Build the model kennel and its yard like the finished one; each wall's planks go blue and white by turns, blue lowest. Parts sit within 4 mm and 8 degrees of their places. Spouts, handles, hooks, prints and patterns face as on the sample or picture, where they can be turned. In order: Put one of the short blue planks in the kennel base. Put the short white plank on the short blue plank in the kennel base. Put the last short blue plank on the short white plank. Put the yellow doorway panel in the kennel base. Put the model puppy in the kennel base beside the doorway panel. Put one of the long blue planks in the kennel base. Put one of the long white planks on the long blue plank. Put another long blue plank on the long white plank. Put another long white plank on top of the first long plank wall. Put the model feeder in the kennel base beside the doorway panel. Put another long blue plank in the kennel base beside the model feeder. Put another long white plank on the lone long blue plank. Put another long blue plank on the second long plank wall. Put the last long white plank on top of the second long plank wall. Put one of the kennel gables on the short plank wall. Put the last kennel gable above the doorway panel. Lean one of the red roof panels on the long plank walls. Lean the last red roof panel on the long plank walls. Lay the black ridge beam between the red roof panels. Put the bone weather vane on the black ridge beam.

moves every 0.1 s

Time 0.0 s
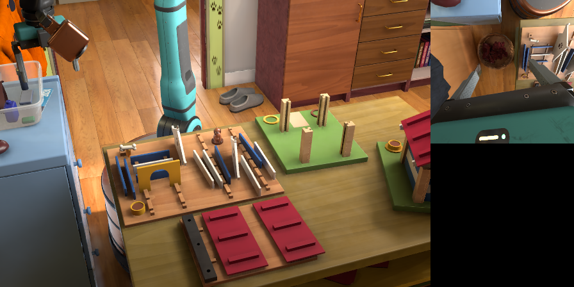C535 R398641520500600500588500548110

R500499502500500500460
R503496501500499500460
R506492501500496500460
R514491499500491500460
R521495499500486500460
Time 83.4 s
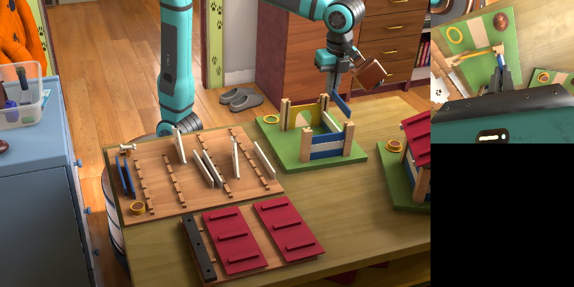C535 R577678566499600506597500525005

hold
R498503500
R498506499
R498508499
R499507499
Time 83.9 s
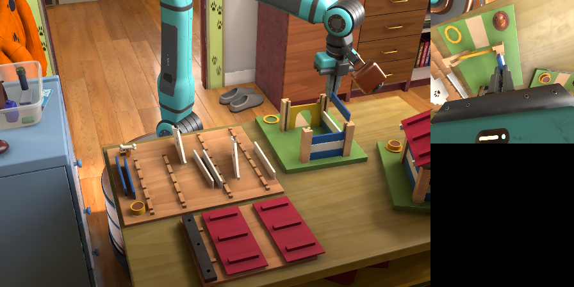C535 R577681566499600506597500525005

R499505499
R499504498499500500500
R499505499497500499500
R499507500496500499500
R499510501496500499500
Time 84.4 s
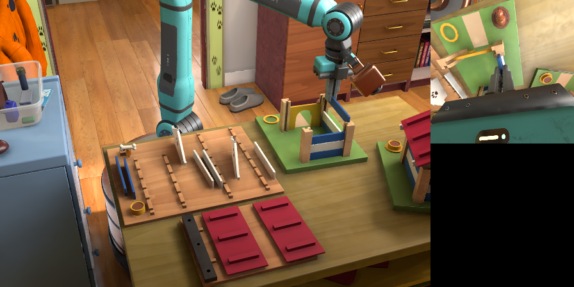C535 R577684565499600503597500525005

R499513501496500499500
R499520501
R499524501
R499523500
R499516500500500500512
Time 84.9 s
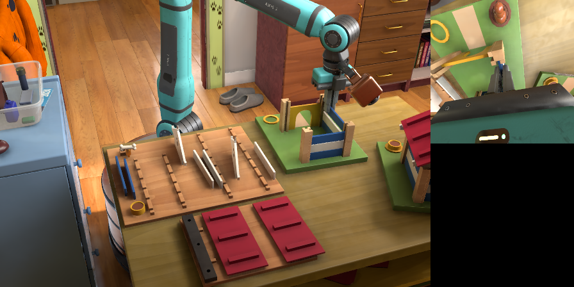C535 R577693565500600500597500525005

R499507501
R499502501
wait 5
R498498500
hold
hold
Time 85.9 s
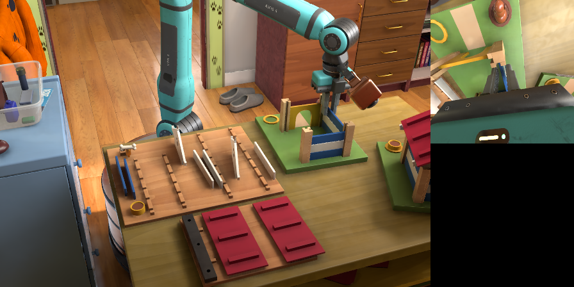C535 R577695565500600500597500525017

hold
R499491501
R498483500
R495472498
R490468494
R478471484
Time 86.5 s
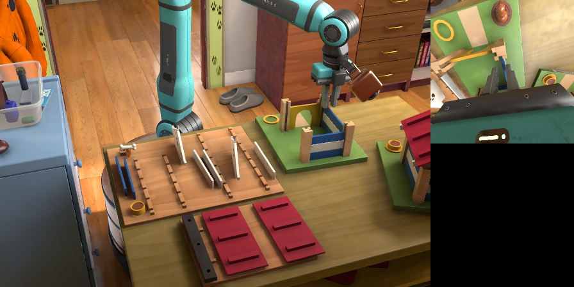C535 R576687564500600500597500525017

R465480475500499500500
R454491467
R449498464500498500500
R448505463
R448509463
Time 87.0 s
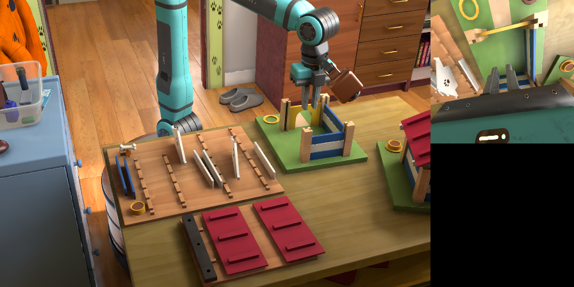C535 R558683550500600501596499527017

R449514463499499500500
R450517464499498500500
R452523465
R455527468
R462530473499499501500
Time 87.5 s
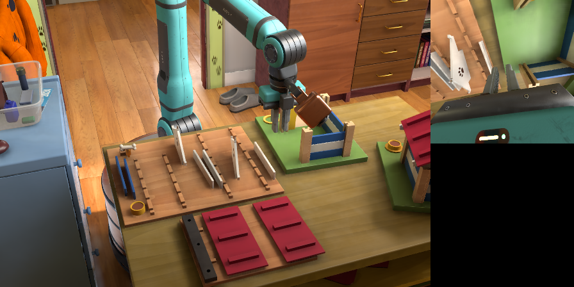C535 R539690535501600501596499528017

R470531479
R481527487
R490521494
R497511499
hold
